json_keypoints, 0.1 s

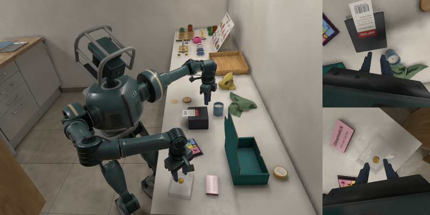R 494 0 81, 0 0 -100, 0 -100 0, 40. L 277 414 139, 0 0 -100, -37 93 0, 25. Base. Camera 952 -368 851, -67 46 -58, 63 77 -11
{"right": {"points": [494.1, 0.2, 200.7, 493.8, 30.0, 80.7, 493.7, -29.7, 80.7]}, "left": {"points": [277.0, 414.5, 259.1, 268.8, 435.0, 139.0, 285.4, 393.1, 139.2]}, "base": [0.0, 0.0, 0.000]}

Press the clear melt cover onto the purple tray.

{"right": {"points": [494.1, 0.3, 201.1, 493.7, 30.2, 81.1, 493.7, -29.6, 81.1]}, "left": {"points": [275.5, 422.3, 259.1, 268.0, 443.5, 139.1, 284.5, 401.5, 139.1]}, "base": [-0.1, 0.1, 0.000]}
